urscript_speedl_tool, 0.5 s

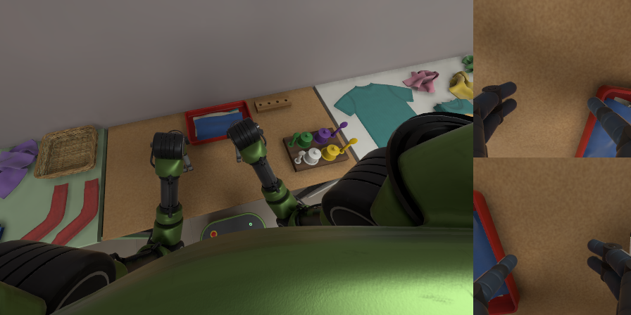R 11 648 341, 0 100 1, 16 1 -99, 87, tips 0 -53 146, 12 51 147, -12 51 147. L -207 648 298, 0 100 0, -32 0 95, 87, tips 0 53 146, 12 -52 147, -12 -52 147. Base. Camera 795, 0 91 42, 100 0 0

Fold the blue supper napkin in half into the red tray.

speedl(in_tool([-0.007, 0.027, 0.000, -0.01, 0.00, -0.02]), a=5) # right
rq_move(33) # right
set_thumb([0.000, -0.009, 0.000]) # right
set_index([0.000, 0.011, 0.000]) # right
set_middle([0.000, 0.010, -0.002]) # right
speedl(in_tool([0.014, -0.022, -0.002, 0.00, 0.00, 0.00]), a=5) # left
rq_move(34) # left
set_thumb([0.000, 0.009, 0.000]) # left
set_index([0.000, -0.008, 0.000]) # left
set_middle([0.000, -0.009, 0.000]) # left
set_base([0.000, 0.000, 0.000])
